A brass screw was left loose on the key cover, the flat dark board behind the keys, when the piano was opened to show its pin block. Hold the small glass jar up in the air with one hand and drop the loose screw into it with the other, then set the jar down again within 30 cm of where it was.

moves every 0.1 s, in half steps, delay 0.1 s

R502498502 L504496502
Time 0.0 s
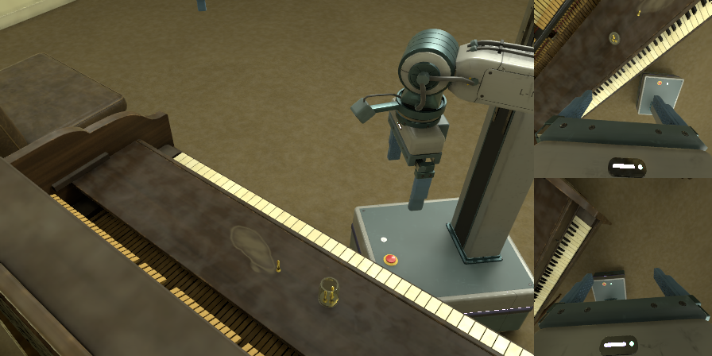C543 R453629565500600500491500600110e537608573 L551637396500600500491500600110e636583366

R503502488496496506500 L500504500500502504500
R504510464487490513500 L494516494500504508500
R505518442481484521500 L487530487499506514500
R507522428477480525500 L481542483501508518500
R506522422475478527500 L479552481501510522500
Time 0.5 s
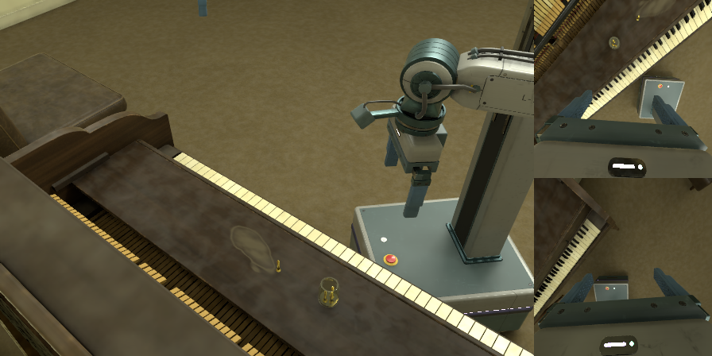C543 R453632556490599491483508598110e541613570 L548642394493600500495499600110e638582366

R506522420475476527500 L475556479501512524500
R506522422475476529500 L475558479501512526500
R508522422475476529500 L473558479501512526500
R508522422473478527500 L473558479501512526500
R508520420473478527500 L473558479501512526460
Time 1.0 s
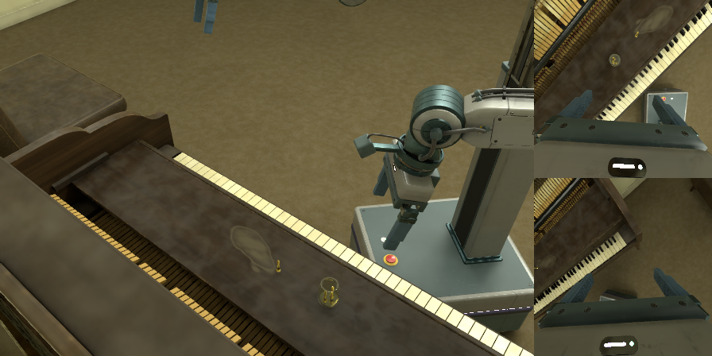C543 R454638538474591469462520590110e552622565 L542656389475597503504498600110e643587369

R508520422473478527500 L473558477501512526460
R508520420475478529500 L473558479501512526479
R510520422475478529500 L473558481499512526500
R510518422473478529500 L473558483499510524500
R510518422473476529500 L473556485499508520500
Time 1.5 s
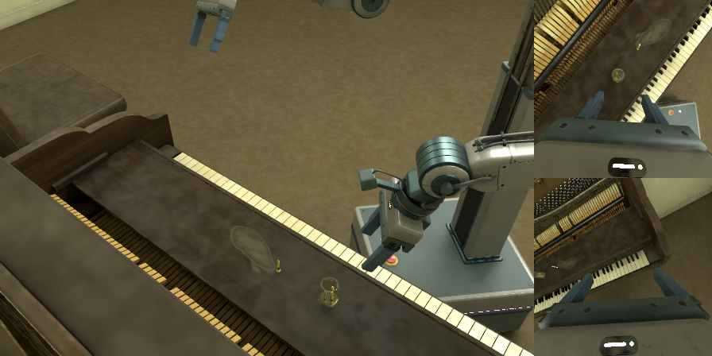C543 R455643520463576446443527577110e562628560 L536670384457590507514499599068e647598376

R510518422473476529500 L475550489499506516500
R510518422475478527500 L476542495500504510500
R512518422475478527500 L480534501500502506500
R512516422475478527500 L486524503
R514518425473478529460 L492514504
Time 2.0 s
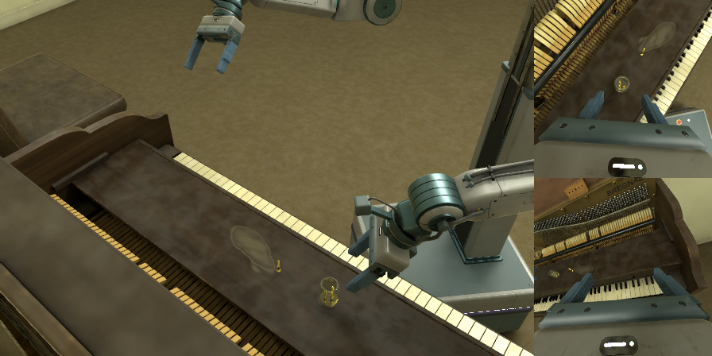C543 R457647502461555427424526560110e567630556 L530680383451587509517500598068e645609384

R514516425473478529460 L498506502
R516516425473478529460 L500500502
R516516425475478527500
R516516425475478527500
R516516425475476529477
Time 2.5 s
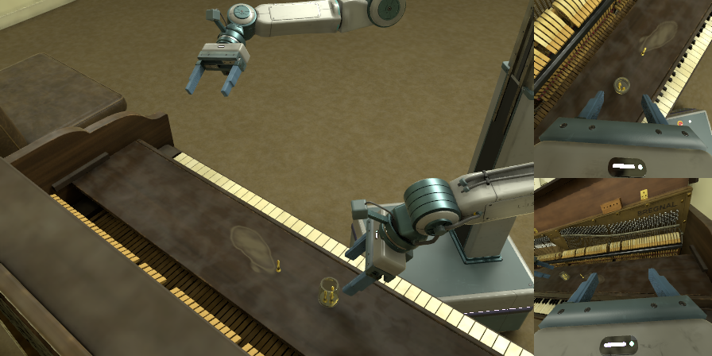C543 R460651486465533412412520543080e568630553 L530681383451587508517500599068e645611385

R516516427475476529500
R515514429475478527500
R515514431477478527500
R515514437479480525500
R513510447481484521500
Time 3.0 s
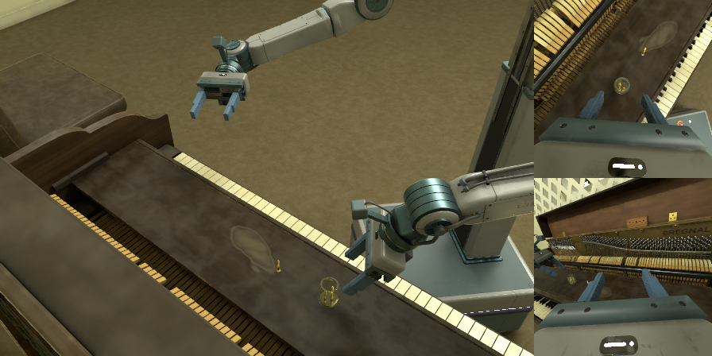C543 R463656468478507403403505522068e555620548 L530681383451587508517500599068e645611385

R512506467487490513500
R509500484494494508500
hold
hold
hold
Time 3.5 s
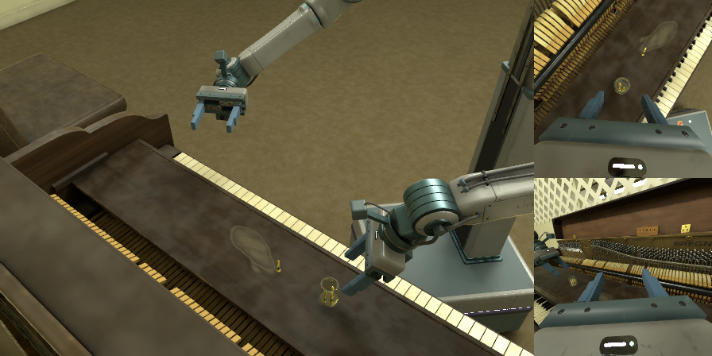C543 R464657463483500401401500517068e546610547 L530681383451587508517500599068e645611385

R502496504
hold
hold
L502494502
hold
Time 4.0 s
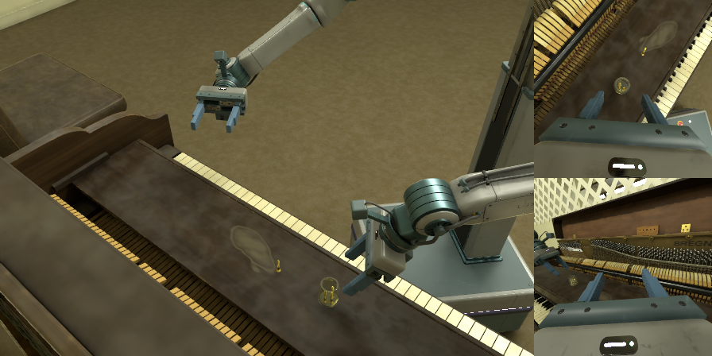C543 R463657463483500401401500517068e545609547 L530681383451587508517500599068e645611385

hold
hold
hold
L490514504
L480534505500502500500
L472550509
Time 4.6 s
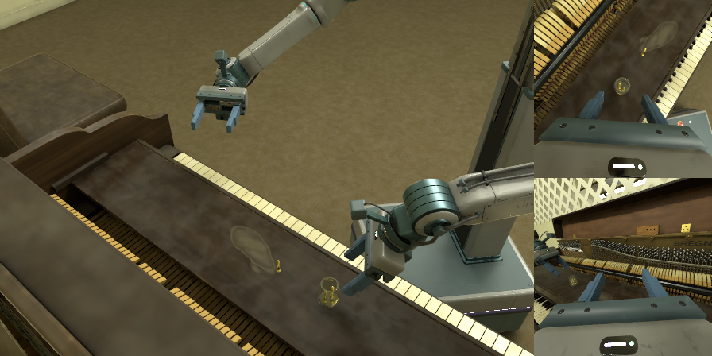C543 R464657463483500401401500517068e545609547 L528683383451587509517500598068e643614388

L470552509
L472548509
L476540507
R506494502 L482530505
L488522503
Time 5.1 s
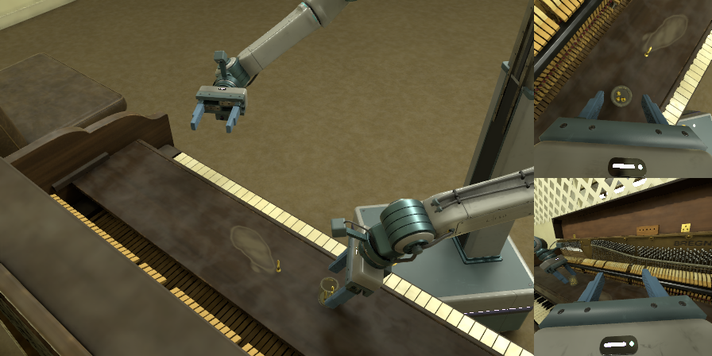C543 R463657463483500401401500517068e545609547 L522693384451587509518500598068e636622396

L494512502
hold
hold
L502496502500500500460
L502496502500500500460
L502496502500500500460
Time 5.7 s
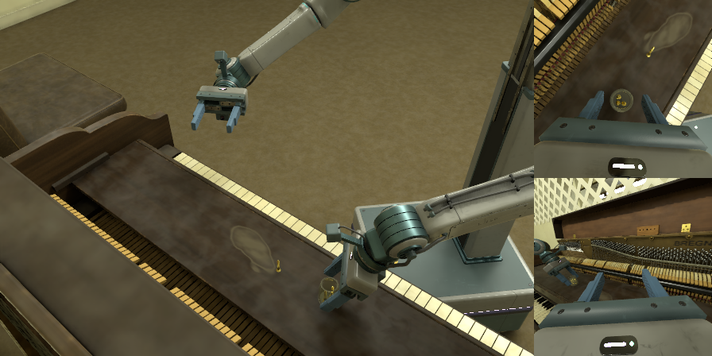C543 R464657463483500401401500517068e545610547 L521696384451587509518500598068e634625398

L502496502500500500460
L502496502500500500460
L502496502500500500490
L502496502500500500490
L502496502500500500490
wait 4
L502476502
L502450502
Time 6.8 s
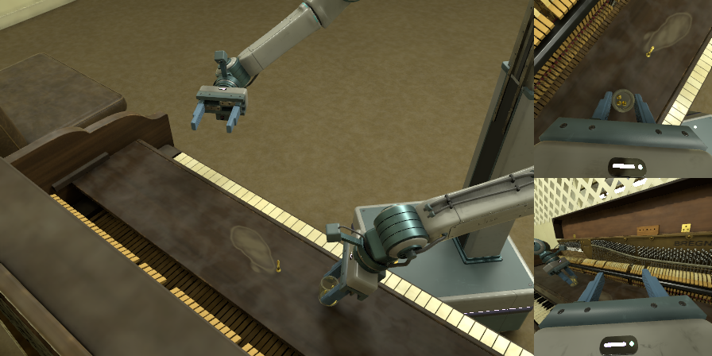C543 R464657463483500401401500517068e545610547 L521696384451587509518500598039e634624398

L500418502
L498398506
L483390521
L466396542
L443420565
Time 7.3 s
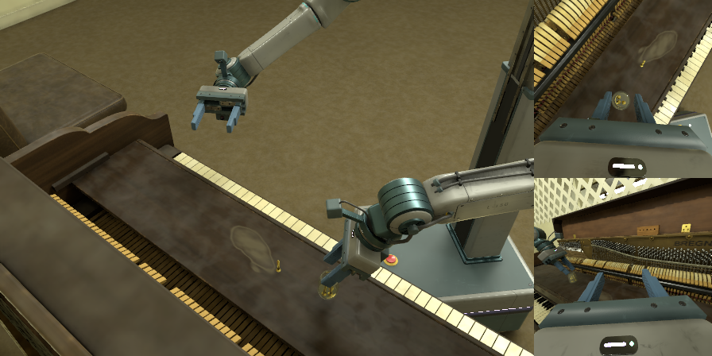C543 R464657463483500401401500517068e545610547 L519677386451587509518500598034e635617390

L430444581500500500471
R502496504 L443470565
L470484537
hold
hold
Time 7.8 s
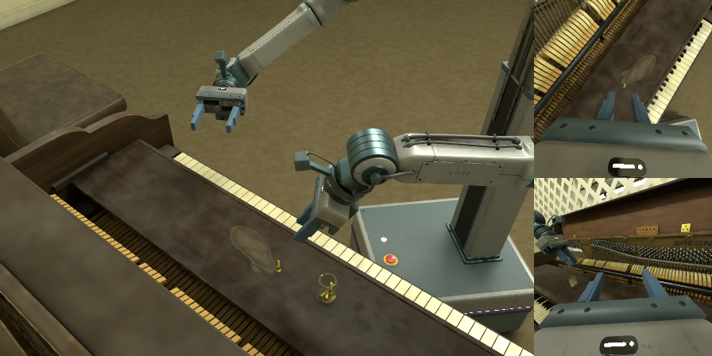C543 R463657463483500401401500517068e545610547 L508668398451587509518500598029e626625398

L504496500
L506500498500500500540
L521508489500500500540
L541520476500500500540
L562532461500500500540
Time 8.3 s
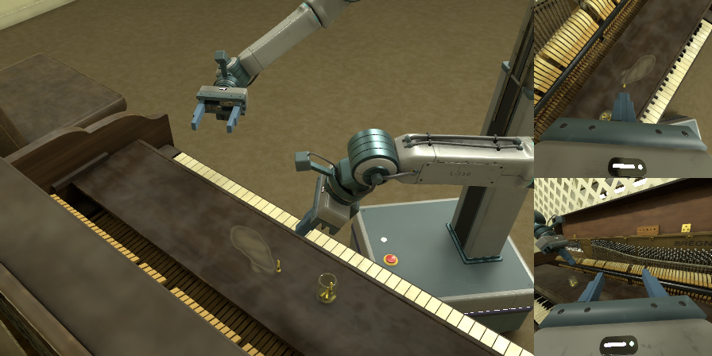C543 R464657463483500401401500517068e545610547 L509669397451587509518500598000e627624397

L574538452500500502540
L575540450500500502540
L568534455500498502530
L556528465
L541522474
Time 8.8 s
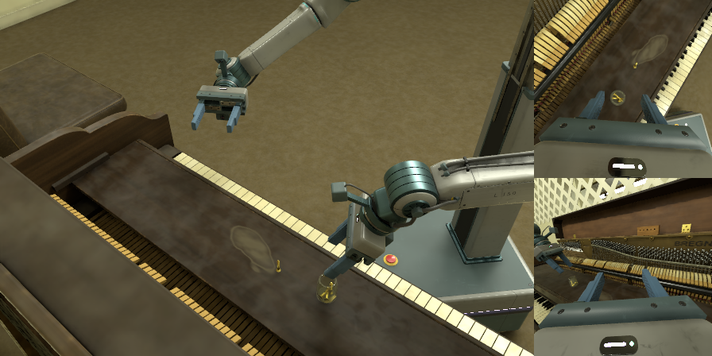C543 R464657463483500401401500517068e545610547 L524677387450586509518500598068e640615388

L527514485
L514506493
L508500498
hold
hold
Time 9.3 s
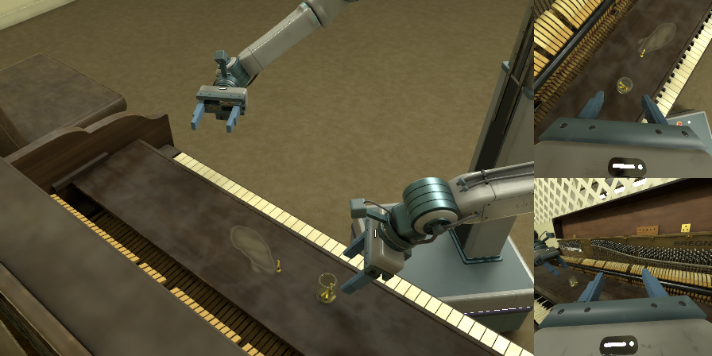C543 R464657463483500401401500517068e545610547 L529681383450586509517500599068e645611386

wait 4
L502494504
hold
hold
hold
L492516506
L480534509
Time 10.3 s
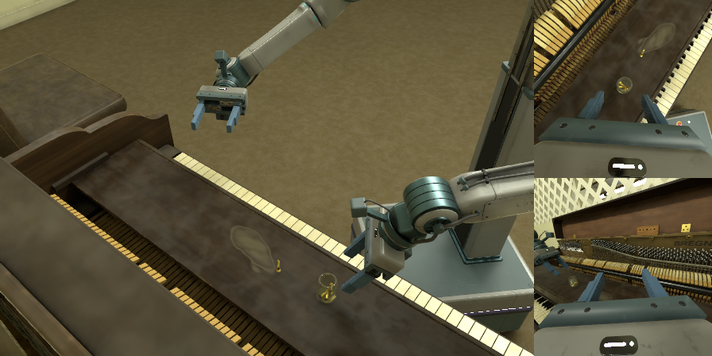C543 R464657463483500401401500517068e545610547 L529681384450586509517500599068e644612386

L471550513498502498500
L467552512
L471548513
L476542509
L484532507
